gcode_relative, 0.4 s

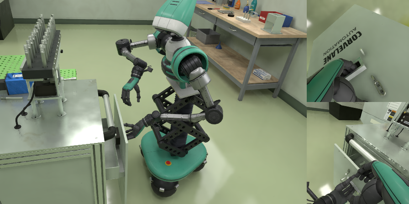R 363 169 321, -16 30 -94, 88 47 0, 47, tips 15 16 125, 21 78 126, 4 78 126, -12 78 122, -27 80 110. L 436 222 154, 99 3 15, -15 -1 99, 78, tips 14 2 124, 21 -91 126, 4 -91 125, -13 -94 121, -27 -90 108. Camera 603 1276 1041, -26 -81 -53, -96 26 8

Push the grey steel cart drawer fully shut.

T1 G91 G1 X0.0 Y0.0 Z0.0 A0.0 B0.0 C0.0 S47.6
T2 G91 G1 X70.2 Y-0.7 Z0.4 A0.5 B0.0 C-0.2 S63.8
T2 M100 (thumb) 1.0 -2.2 0.3
T2 M100 (index) 0.1 -1.2 -1.2
T2 M100 (middle) 0.1 -0.9 1.0
